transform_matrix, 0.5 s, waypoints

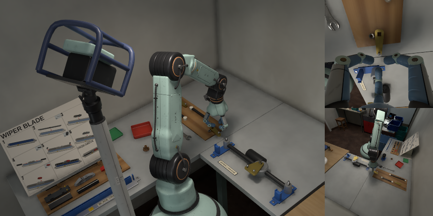R 206 -336 67, 1 0 -100, -42 -91 0, 25, tips 0 -20 133, 17 10 132, -18 10 132. Base. Camera -1026 301 1227, 77 -24 -59, -39 -91 -13
matrix: 0.906 -0.424 0.008 0.206 -0.424 -0.906 -0.003 -0.336 0.008 0.000 -1.000 0.067; gripper: 0.025; thumb: 0.000 -0.020 0.133; index: 0.017 0.010 0.132; middle: -0.018 0.010 0.132
base: 0.000 0.000 0.000

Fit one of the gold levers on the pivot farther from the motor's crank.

matrix: 0.904 -0.427 0.002 0.206 -0.427 -0.904 -0.008 -0.338 0.005 0.007 -1.000 0.021; thumb: 0.000 -0.020 0.132
